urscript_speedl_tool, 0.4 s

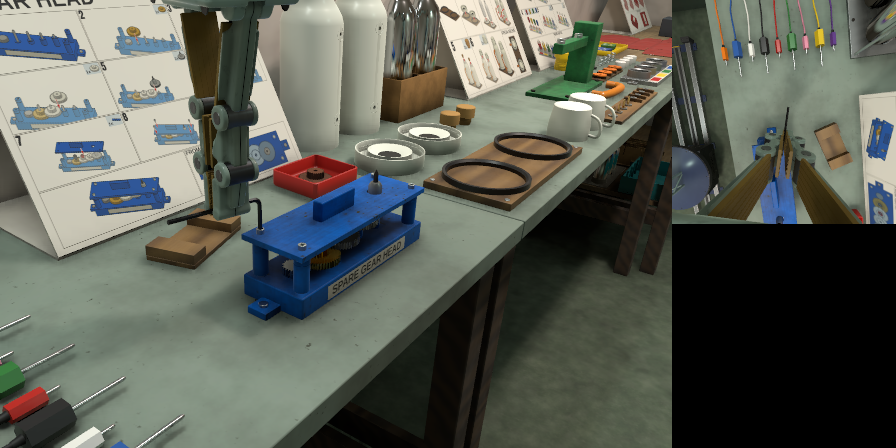R -90 211 514, 1 100 0, -63 1 78, 2. Base. Camera 331, 2 42 91, 100 -4 0

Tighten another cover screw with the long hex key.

speedl(in_tool([-0.005, 0.026, 0.000, -0.01, -0.01, 0.74]), a=5)
rq_move(254)
set_base([0.000, 0.000, 0.000])
